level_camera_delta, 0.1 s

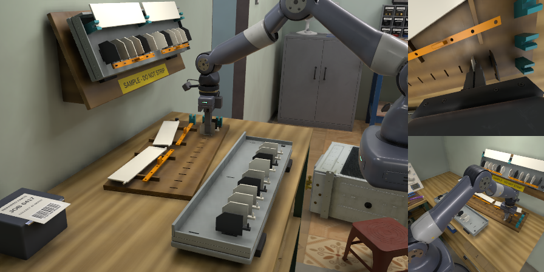R 22 430 1253, 1 100 0, 22 0 98, 1. Base. Camera 467, 1 34 94, 100 -2 0

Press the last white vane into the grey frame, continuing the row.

R500485500500500500499
